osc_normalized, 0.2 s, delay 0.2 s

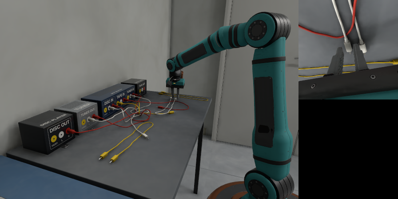R 507 -502 831, -2 -26 -97, 100 -7 0, 22. Camera 361 769 1198, 24 -93 -29, -97 -25 1

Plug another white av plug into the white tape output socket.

[0.004, 0.000, -0.001, 0.000, 0.000, 0.000, 0.61]
